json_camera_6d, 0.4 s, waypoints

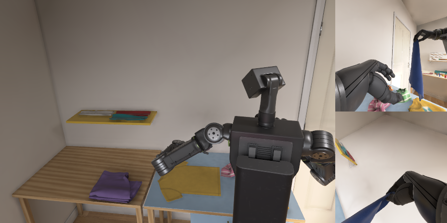R 514 65 1429, -16 38 91, -35 -88 31, 0, tips 10 36 104, 15 42 105, 3 41 106, -11 38 102, -24 40 92. L 258 235 1517, 84 54 -7, -51 73 -46, 39, tips 12 -10 105, 20 -61 105, 5 -62 105, -8 -34 56, -18 -33 51. Base. Camera 1906, -5 -93 -36
{"right": {"position": [0.514, 0.065, 1.429], "rotation": [-0.924, 0.269, -0.271, -0.349, -0.883, 0.313], "gripper": 0.000, "thumb": [0.010, 0.036, 0.104], "index": [0.015, 0.042, 0.105], "middle": [0.003, 0.041, 0.106], "ring": [-0.011, 0.038, 0.102], "little": [-0.024, 0.040, 0.092]}, "left": {"position": [0.258, 0.235, 1.517], "rotation": [0.193, -0.426, -0.884, -0.506, 0.729, -0.462], "gripper": 0.039, "thumb": [0.012, -0.010, 0.105], "index": [0.020, -0.061, 0.105], "middle": [0.005, -0.062, 0.105], "ring": [-0.008, -0.034, 0.056], "little": [-0.018, -0.033, 0.051]}, "base": [0.000, 0.000, 0.000]}

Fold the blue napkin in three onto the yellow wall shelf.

{"right": {"position": [0.522, 0.044, 1.422], "rotation": [-0.841, 0.338, -0.423, -0.472, -0.839, 0.270], "gripper": 0.000, "thumb": [0.014, 0.052, 0.097], "index": [0.017, 0.031, 0.100], "middle": [0.004, 0.035, 0.102], "ring": [-0.011, 0.038, 0.102], "little": [-0.024, 0.040, 0.092]}, "left": {"position": [0.258, 0.235, 1.517], "rotation": [0.193, -0.426, -0.884, -0.506, 0.728, -0.462], "gripper": 0.027, "thumb": [0.012, -0.018, 0.104], "index": [0.020, -0.058, 0.105], "middle": [0.005, -0.058, 0.105], "ring": [-0.009, -0.034, 0.056], "little": [-0.017, -0.033, 0.050]}, "base": [0.000, 0.000, 0.000]}
